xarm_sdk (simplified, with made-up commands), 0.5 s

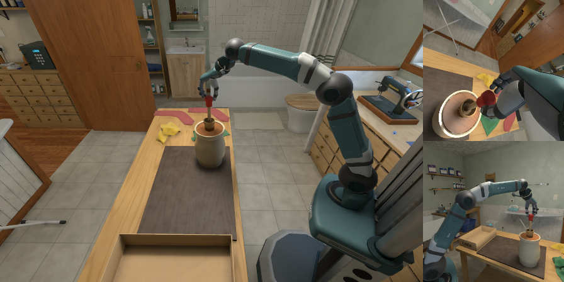R 701 1 412, 0 -1 -100, 100 -1 0, 43, tips 15 18 124, 21 76 125, 4 76 125. Camera 248 675 799, 43 -65 -62, -84 -54 -1
arm.set_servo_cartesian([700.5, 1.1, 412.3, -179.8, 0.3, 89.2])
arm.set_gripper_position(384)
arm.move_thumb(15.3, 17.6, 124.1)
arm.move_index(21.4, 76.3, 125.1)
arm.move_middle(3.6, 75.7, 125.3)

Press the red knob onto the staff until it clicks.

arm.set_servo_cartesian([672.1, 1.7, 421.8, -179.8, 0.4, 89.1])
arm.move_thumb(15.4, 17.4, 124.2)
arm.move_index(21.3, 76.5, 125.0)
arm.move_middle(3.6, 75.8, 125.2)
